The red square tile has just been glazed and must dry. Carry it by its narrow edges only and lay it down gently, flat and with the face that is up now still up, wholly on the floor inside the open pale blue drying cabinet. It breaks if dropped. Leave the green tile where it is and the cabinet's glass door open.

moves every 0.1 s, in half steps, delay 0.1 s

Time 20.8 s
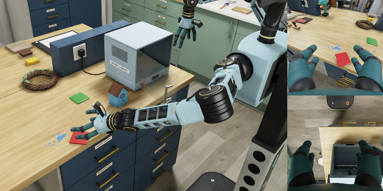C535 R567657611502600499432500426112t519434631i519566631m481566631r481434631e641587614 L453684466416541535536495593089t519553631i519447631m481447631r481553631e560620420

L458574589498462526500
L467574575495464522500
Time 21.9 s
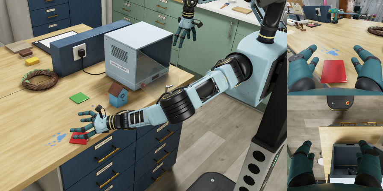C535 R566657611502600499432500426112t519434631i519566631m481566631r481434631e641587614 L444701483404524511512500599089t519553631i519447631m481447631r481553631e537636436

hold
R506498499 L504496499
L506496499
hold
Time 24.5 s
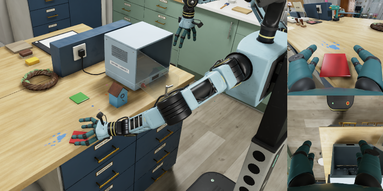C535 R567657611502600499432500426112t519434631i519566631m481566631r481434631e641587614 L445710482403524510510500599089t519553631i519447631m481447631r481553631e535640439

L502510498
L504510501
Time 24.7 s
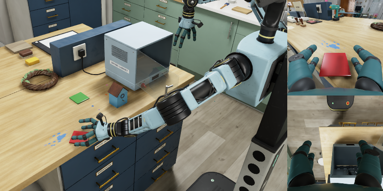C535 R567657611502600499432500426112t519434631i519566631m481566631r481434631e641587614 L445711482403524510510500599089t519553631i519447631m481447631r481553631e535641440

L504510501
L504510501
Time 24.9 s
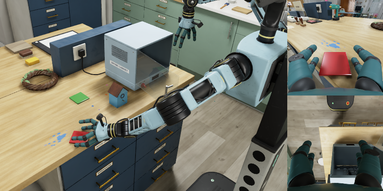C535 R567657611502600499432500426112t519434631i519566631m481566631r481434631e641587614 L445712482403524510510500599089t519553631i519447631m481447631r481553631e534642440

L502510498
L502508498
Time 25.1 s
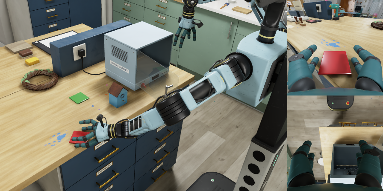C535 R567657611502600499432500426112t519434631i519566631m481566631r481434631e641587614 L445713482403524510510500599089t519553631i519447631m481447631r481553631e534642441

L502510498
L502498500
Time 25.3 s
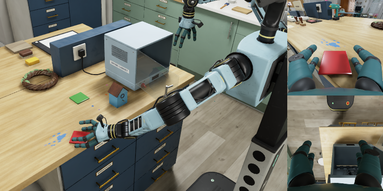C535 R567657611501600499432500426112t519434631i519566631m481566631r481434631e641587614 L445713482403523510510500599089t519553631i519447631m481448631r481553631e534643441

hold
hold
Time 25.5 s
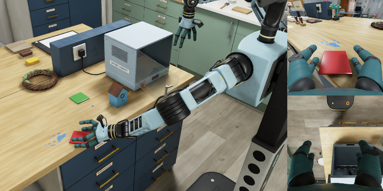C535 R567657611501600499432500426112t519434631i519566631m481566631r481434631e641587614 L445713482403523510510500599089t519553631i519447631m481448631r481553631e534643441

hold
hold
